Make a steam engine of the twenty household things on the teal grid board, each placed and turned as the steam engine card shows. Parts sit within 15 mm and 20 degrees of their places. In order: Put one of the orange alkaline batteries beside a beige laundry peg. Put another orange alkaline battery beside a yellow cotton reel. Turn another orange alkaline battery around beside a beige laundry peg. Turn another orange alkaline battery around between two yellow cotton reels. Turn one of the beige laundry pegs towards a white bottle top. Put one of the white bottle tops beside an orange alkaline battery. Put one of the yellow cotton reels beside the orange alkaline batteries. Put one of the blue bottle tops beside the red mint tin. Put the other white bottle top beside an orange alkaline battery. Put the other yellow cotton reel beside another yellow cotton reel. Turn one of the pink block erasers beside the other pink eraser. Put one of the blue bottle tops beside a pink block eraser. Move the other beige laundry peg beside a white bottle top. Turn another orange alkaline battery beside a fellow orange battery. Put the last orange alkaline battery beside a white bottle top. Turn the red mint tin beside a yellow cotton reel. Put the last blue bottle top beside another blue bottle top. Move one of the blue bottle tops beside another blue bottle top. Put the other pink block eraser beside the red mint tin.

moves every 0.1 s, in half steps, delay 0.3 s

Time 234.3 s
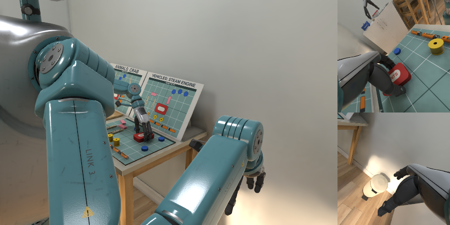C520 R548590354500600500570500571096t515488623i521606624m504606625e488561283 L474620490500600500436500577062t515493625i523415625m506415625e396550494

Lt500501500i500501500m500502500
Lt501486499i500506500m500506499
L500494500t502471495i499512498m500512496
L500482500t503460490i499518497m499518495
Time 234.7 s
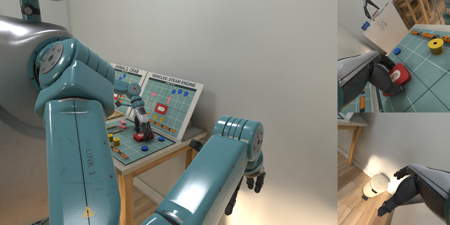C520 R548590354500600500570500571096t515488623i521606624m504606625e488561283 L474620490500600500437500577055t515490625i524420625m506420626e396550494

L500466500t502463490m499518494
L500454500t502461489i498521496m499520494
L497452499500496500500e484472515
L494458500500486500500t503462489
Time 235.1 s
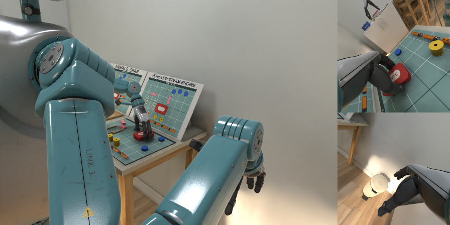C520 R548590354500600500570500571096t515488623i521606624m504606625e488561283 L474619490500600500436500577050t516487624i524421625m507421625e395549494

L488474498498470501500
L480490497498454501500
L473498496500440500500
L470500495500434500500
